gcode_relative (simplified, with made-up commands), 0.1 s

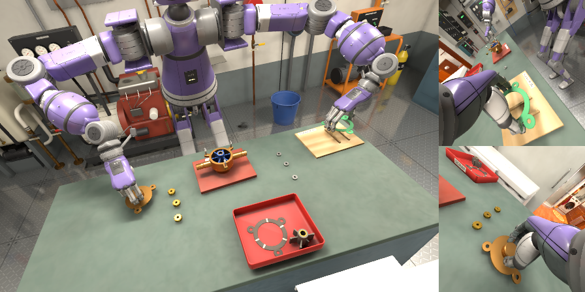R 433 -294 42, 0 1 -100, 99 17 0, 30, tips 15 24 124, 24 69 125, 6 70 125, -10 43 56. L 404 473 69, 0 0 -100, -4 100 0, 84, tips 15 1 124, 21 -97 125, 4 -99 125, -13 -95 121. Base. Camera 952 -94 607, -74 14 -66, 28 95 -12

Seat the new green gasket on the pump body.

T1 G91 G1 X0.0 Y0.0 Z0.0 A0.0 B0.0 C0.0 S15.3
T2 G91 G1 X-0.4 Y-0.9 Z13.7 A0.0 B0.0 C0.0 S69.5
